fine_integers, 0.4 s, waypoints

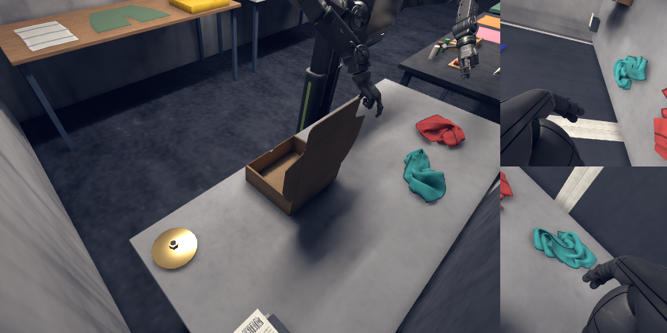R 334 -365 193, 0 0 -100, 100 0 0, 81, tips 13 -11 103, 20 89 104, 5 90 105, -8 33 56, -18 33 50. L 513 79 252, 60 -9 -79, -15 96 -23, 81, tips 13 11 103, 20 -89 104, 5 -90 105, -9 -34 56, -18 -33 50. Base. Camera 694 -1319 796, -51 48 -71, 68 74 1
33403,-36527,19292,-22156,-22190,-2,8060,1267,-1062,10321,1987,8888,10432,524,8961,10529,-831,3337,5591,-1816,3261,4998,51283,7929,25197,-2920,24854,-2290,8060,1272,1062,10322,1967,-8903,10426,528,-8953,10524,-856,-3400,5590,-1827,-3269,4982,0,0,0

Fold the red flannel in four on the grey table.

33399,-36553,19271,-22158,-22192,6,8060,1252,-1034,10330,1994,8894,10430,481,8962,10528,-833,3344,5622,-1803,3258,4987,45638,15428,16840,-12193,28686,-39,8060,1267,1034,10330,1973,-8905,10425,534,-8955,10524,-940,-3413,5583,-1808,-3269,4967,-4,-19,-1
